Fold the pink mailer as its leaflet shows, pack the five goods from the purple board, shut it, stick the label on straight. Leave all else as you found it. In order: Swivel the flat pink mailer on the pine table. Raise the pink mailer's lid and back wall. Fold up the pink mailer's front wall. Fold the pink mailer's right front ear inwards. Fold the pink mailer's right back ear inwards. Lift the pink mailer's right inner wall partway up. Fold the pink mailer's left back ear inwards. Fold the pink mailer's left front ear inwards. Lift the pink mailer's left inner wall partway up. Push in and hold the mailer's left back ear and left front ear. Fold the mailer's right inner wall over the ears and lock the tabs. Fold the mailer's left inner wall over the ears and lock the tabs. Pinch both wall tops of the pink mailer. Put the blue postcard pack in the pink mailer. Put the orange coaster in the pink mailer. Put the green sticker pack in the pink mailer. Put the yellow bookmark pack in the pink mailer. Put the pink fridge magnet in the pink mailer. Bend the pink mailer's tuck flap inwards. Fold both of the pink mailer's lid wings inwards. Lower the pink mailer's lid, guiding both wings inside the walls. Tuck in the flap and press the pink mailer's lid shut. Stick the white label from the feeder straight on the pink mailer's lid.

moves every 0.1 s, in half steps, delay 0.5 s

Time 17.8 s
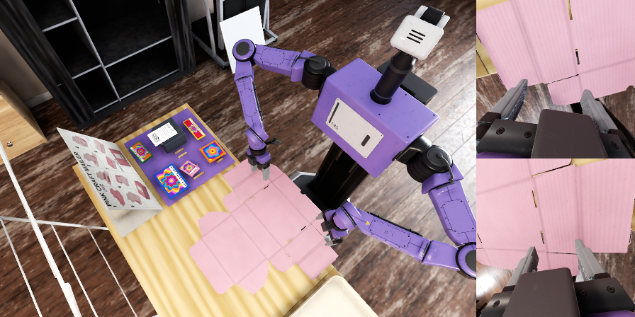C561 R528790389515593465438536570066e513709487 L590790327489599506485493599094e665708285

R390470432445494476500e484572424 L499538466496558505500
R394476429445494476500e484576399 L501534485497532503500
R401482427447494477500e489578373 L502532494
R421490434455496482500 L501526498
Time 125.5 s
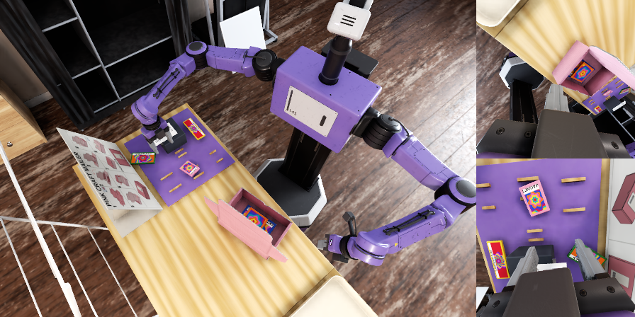C561 R426771413513598487430500429072e463718492 L574752306466590525409461515000e667704331

R447578505504446514500e502534458
R473582503501470509500
R489566502
R496536501
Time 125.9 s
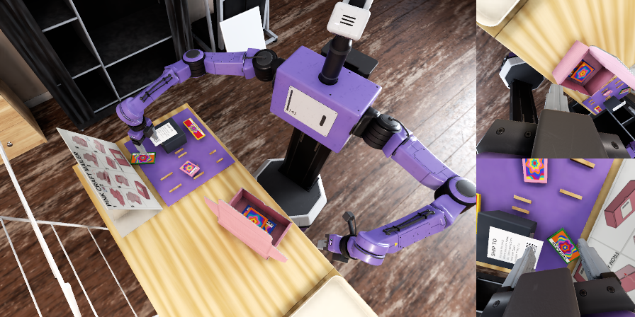C561 R410771415508600495467498406076e461719480 L574752306466590525409461515000e667704331

hold
hold
hold
hold
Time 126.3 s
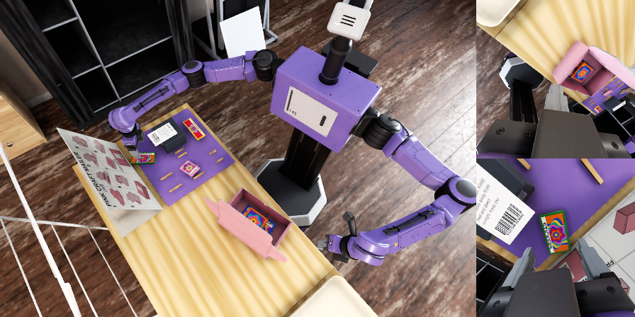C561 R398782415502600500503500400076e461724470 L574752306466590525409461515000e667704331

hold
hold
R501500503
hold
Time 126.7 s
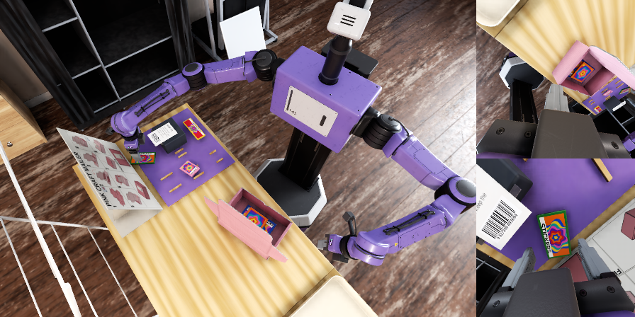C561 R398786415500600500504500400076e461725470 L574752306466590525409461515000e667704331

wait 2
R501536498
R501570498
R501578498
R499556497
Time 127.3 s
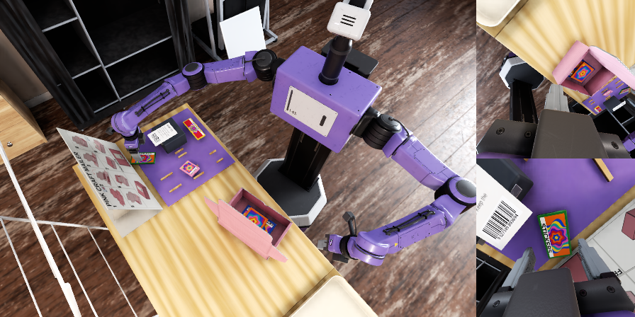C561 R398786416500600500504500400076e461725470 L574752306466590525409461515000e667704331

R500532500
R500518500
R500510500
R500506500
hold
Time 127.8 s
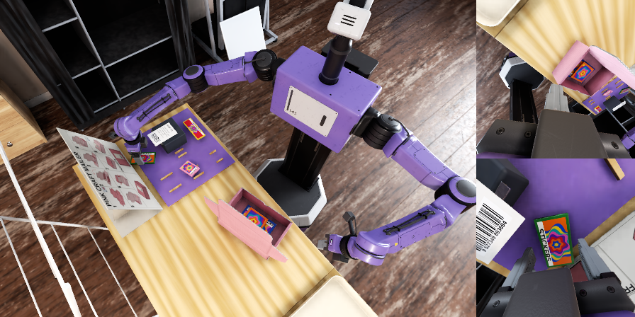C561 R398795415501600500504500400076e462728468 L574752306466590525409461515000e667704331

hold
hold
R500500500500500500475
R500500500
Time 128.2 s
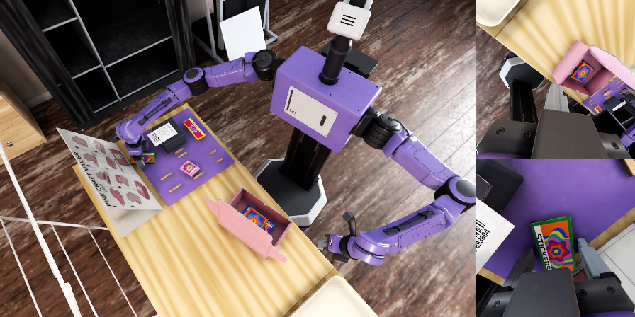C561 R398800415500600500504500400076e463730466 L574752306466590525409461515000e667704331

hold
hold
R500494500
R500486500e501502504
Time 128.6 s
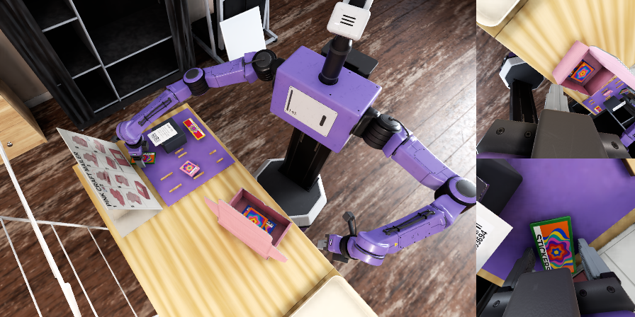C561 R398800415500600500504500400076e463730467 L574752306466590525409461515000e667704331

R499468497502508501500
R495454496502524501500
R492438493500536500500
R490432492500544500500
R492442493500536500500
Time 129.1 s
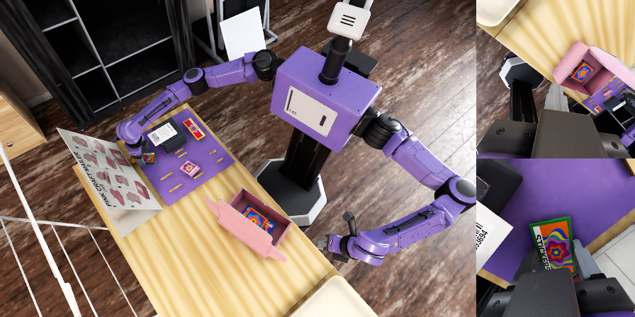C561 R398800415500600500504500400059e463730467 L574752306466590525409461515000e667704331

R495466496500522500500
hold
hold
hold
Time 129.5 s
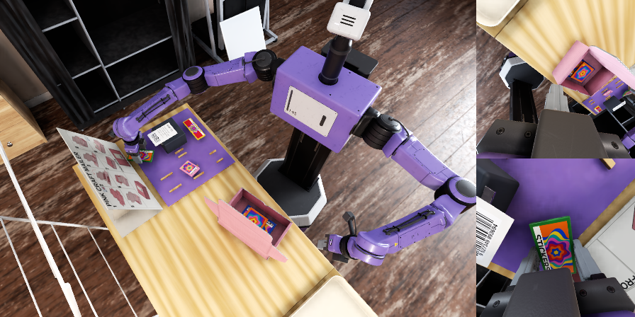C561 R397792414500600500489500401059e462728467 L574752306466590525409461515000e667704331

R500470500
R506440500e497486514
R533418507
R571422516501502498500
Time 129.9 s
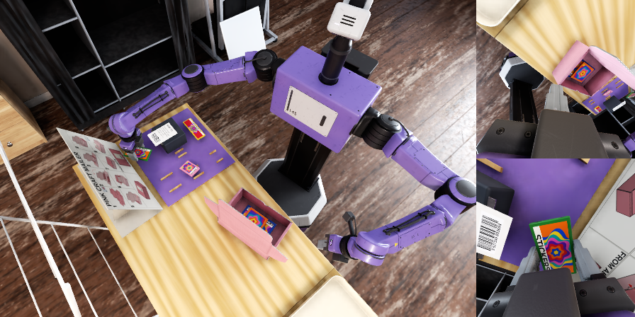C561 R396786414500600500476500403059e461725466 L574752306466590525409461515000e667704331

R608448519501506498500
R631474512501512498500
R640496488501514496500
R638502462501514496500e507500530
R631502436501514496500
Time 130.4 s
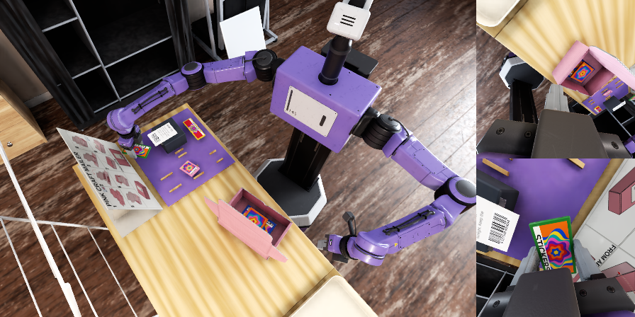C561 R397778414500600500476500403059e461722470 L574752306466590525409461515000e667704331

R623502420501514496500
R620500413499514497500
R618502410499514497500e491510442
R618502412501514498500e492514432
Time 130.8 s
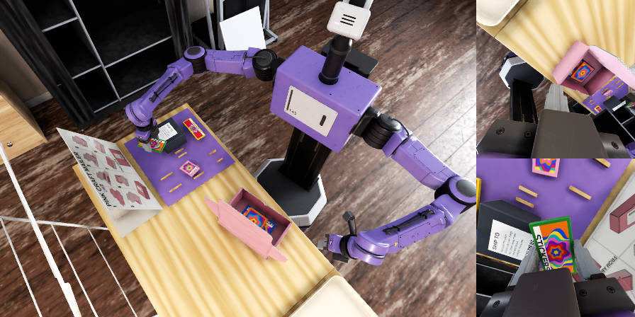C561 R418771416498600500471499404059e462718487 L574752306466590525409461515000e667704331

R616500411501514498500e495516424
R616500411500514500500e497512416
R614498411500514500500e502508410
R615500413500514500500e506502403
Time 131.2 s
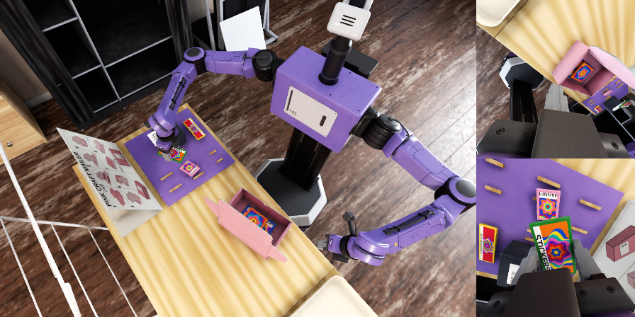C561 R440771403499600500462500407059e462719484 L574752306466590525409461515000e667704331

R615498413498514499500e513504403
R615500413498514499500e520502401
R615500413498514499500e529502394
R616500411500514500500e536494392
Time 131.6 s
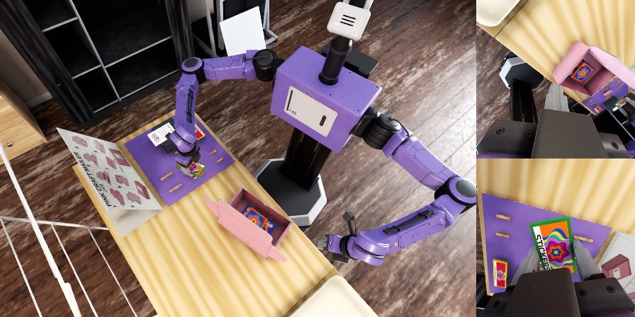C561 R460771387500600500454500411059e461722471 L574752306466590525409461515000e667704331

R616500411500512500500e544492392
R614498411498508499500e555494392
R613502412498504499500e563498397
R610518416e572508404
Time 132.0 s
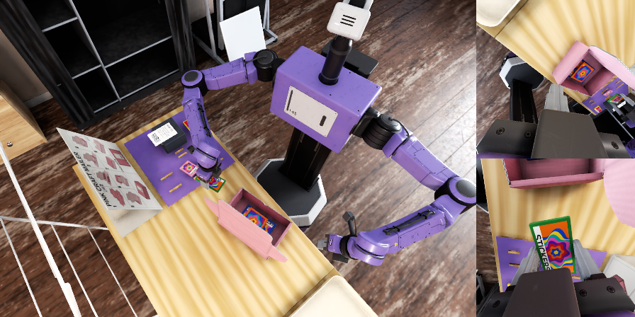C561 R481771372500600501447500415059e463722453 L574752306466590525409461515000e667704331

R601538423e577520414
R575576444e564542444
R544606466e548558472
R517606487e527556495
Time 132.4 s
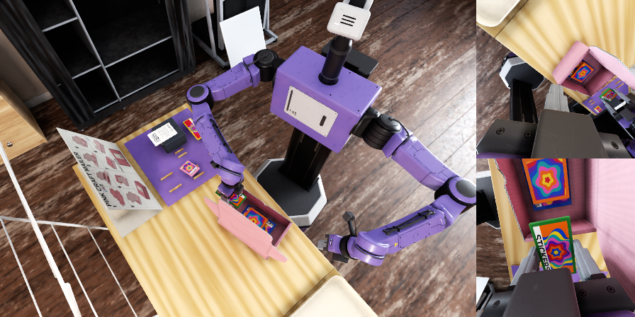C561 R502771356500600501440501420059e470721433 L574752306466590525409461515000e667704331

R503584497e516544503
R497556501e509532505
R497538501
R498524499
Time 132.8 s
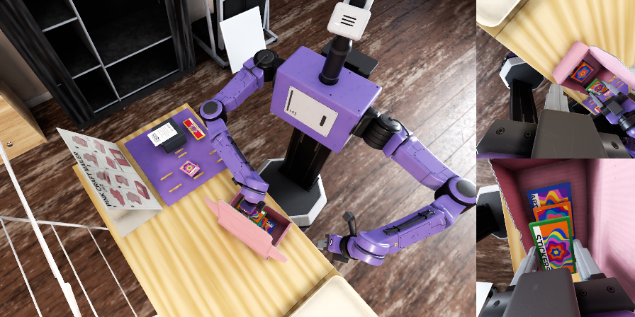C561 R520777342500600501440501420059e484724418 L574752306466590525409461515000e667704331

R500516500
R497510501
R499504502500500500514
R497500501500500500513
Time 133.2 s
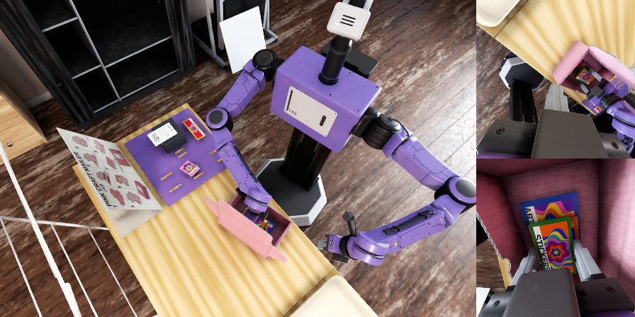C561 R522793341500600501440501420059e488732417 L574752306466590525409461515000e667704331

hold
hold
R500500500
hold
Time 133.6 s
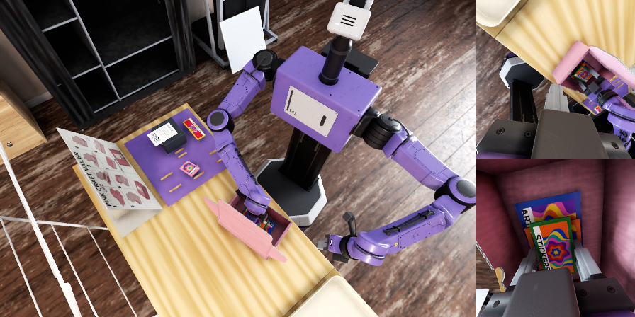C561 R522797341500600500440500420059e489734417 L574752306466590525409461515000e667704331

hold
R502468501
R501432504
R497392514e471448505
R489376530e460442518
R467390563e440448545
R445420595e422458577
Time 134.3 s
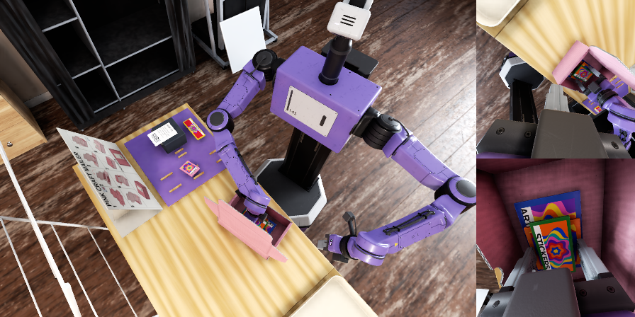C561 R522797341500600500440500420072e488734417 L574752306466590525409461515000e667704331

R428458621502502501500e413478609
R420482631503504499503e421490623
R419496635503508499500e432496635
R419498635503508499500e443494643
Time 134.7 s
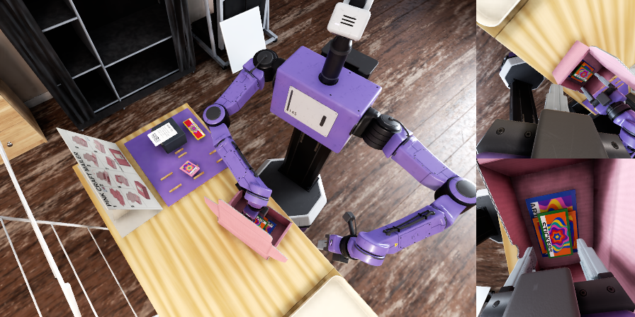C561 R521781343500600500440500420072e484727418 L574753306466590526409461515000e667705331

R419498635502510501500e455488652
R419498635502510501500e471488655
R419500635504510499500e485484658
R419500635504508499500e501482659
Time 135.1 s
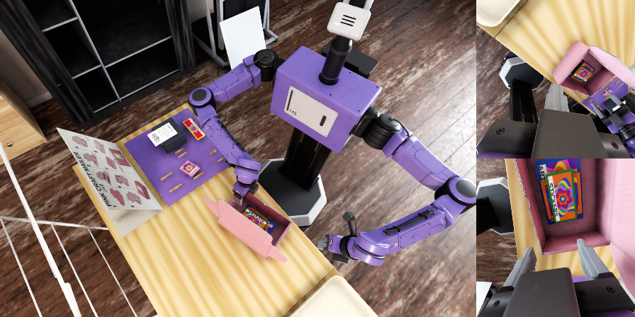C561 R510771361500600499439499421075e470721435 L574752306466590526409461515000e667704331

R419500635503510499500e519474659
R419500635502510501500e535472661
R419500635502510501500
R419498635502510501500
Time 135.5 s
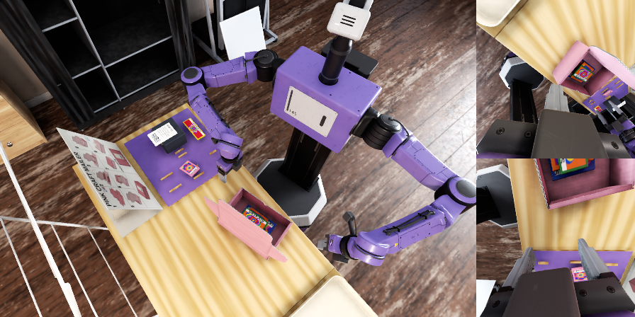C561 R496770384500600498435499424075e461720461 L574753306466590526409461515000e667705331

R419498635503510499500
R419500635503510499500
R419502635502510501500
R420508631502510501500
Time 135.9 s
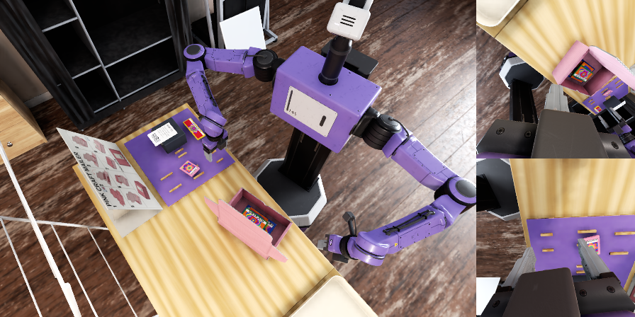C561 R481770408500600499430499428075e463716490 L574752306466590526409461515000e667705331

R430536615502508501500
R444566595502508501500
R464578560
R482570528
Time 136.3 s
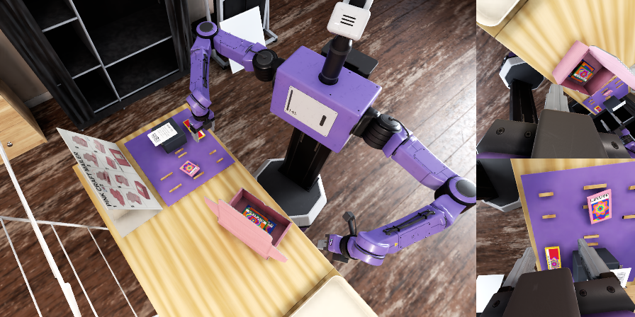C561 R467770431500600499426500432075e475708515 L574752306466590525409461515000e667704331

R496544505
hold
hold
hold
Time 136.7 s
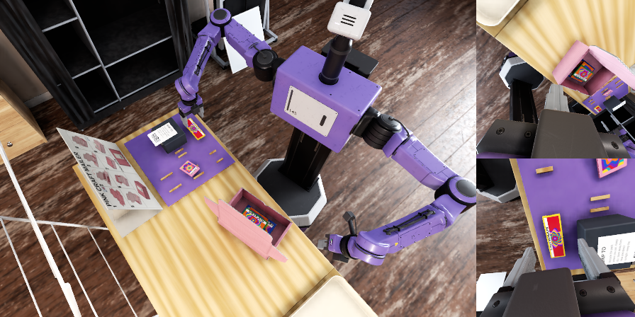C561 R454775452500600500423500436075e488704527 L574752306466590525409461515000e667704331

hold
R501538503e490496492
R503572503500502500500
R505580504
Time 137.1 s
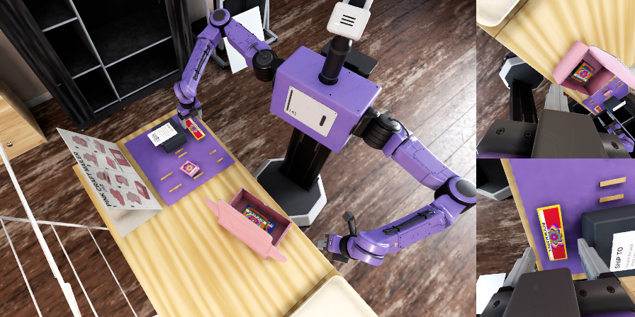C561 R452785456500600500422500437075e488705527 L574752306466590525409461515000e667704331

R503556503
R501530503
R502516501
R500508500
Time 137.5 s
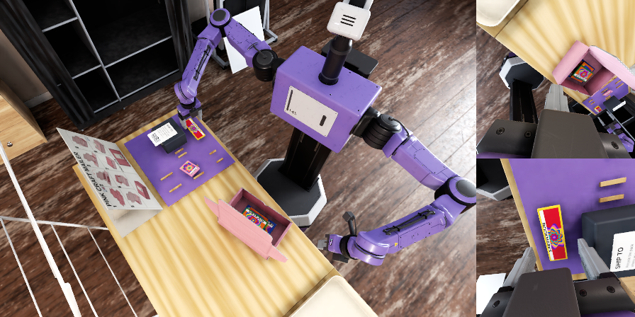C561 R452786456500600500422500437075e488705527 L574752306466590525409461515000e667704331

hold
hold
R500500500
R500500500500500500461
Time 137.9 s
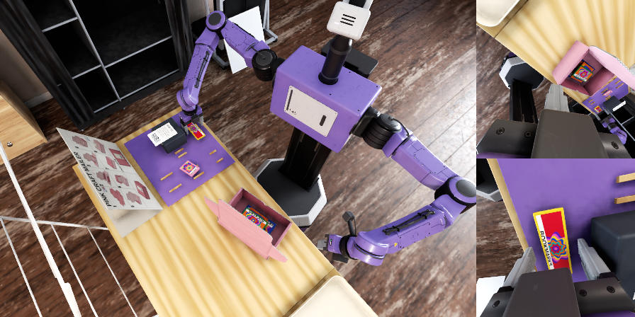C561 R453797456500600500421500438075e485706525 L574752306466590525409461515000e667704331

hold
hold
hold
R500494500
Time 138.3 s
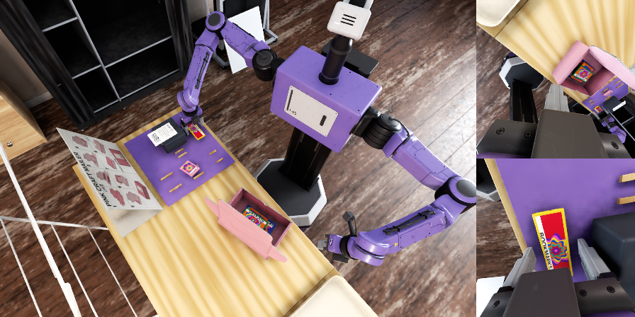C561 R453798456500600500422500438075e484706524 L574752306466590525409461515000e667704331

R500486500
R500466500
R500444500
R501440498
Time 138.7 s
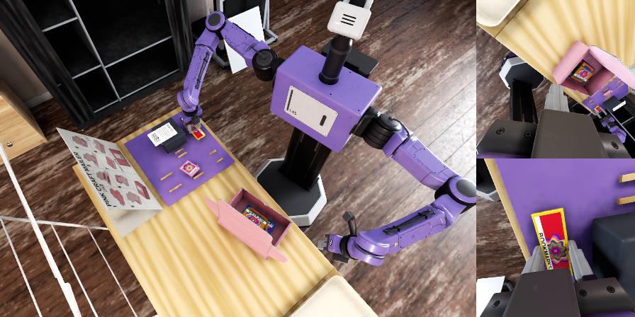C561 R453798456500600500422500438044e484706524 L574752306466590525409461515000e667704331

R502460501
hold
R500498500
hold
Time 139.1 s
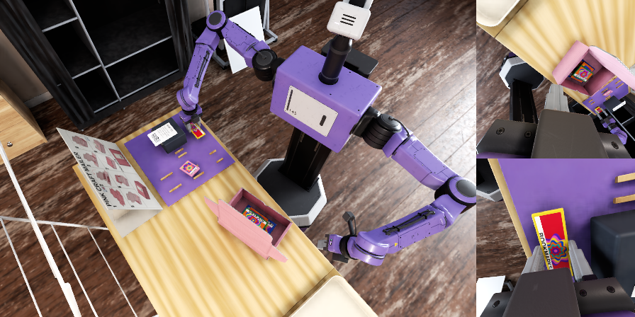C561 R453795456500600500421500438044e485705525 L574752306466590525409461515000e667704331

hold
R500470500
R503440497
R514414477
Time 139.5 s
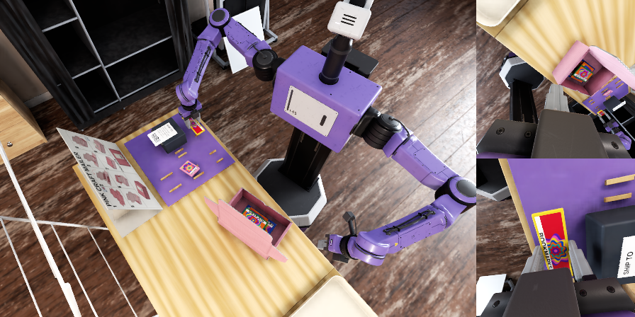C561 R453788456500600500422500438044e487704527 L574752306466590525409461515000e667704331

R530412451500498500500
R548434417501494498500
R560462394501492498500
R569488380501490498500
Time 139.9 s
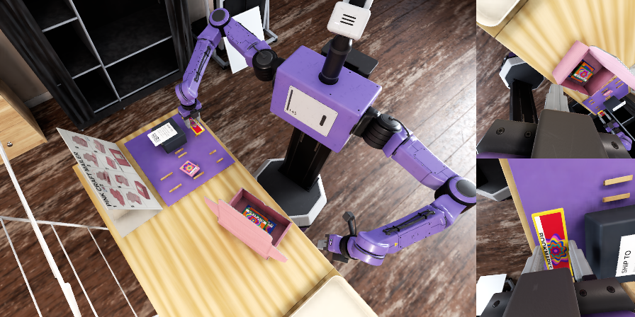C561 R453786456500600500422500438044e488704527 L574752306466590525409461515000e667704331

R572496379500490500500
R574500380498490499500
R574498380498490499500e430542386
R574500380498490499500
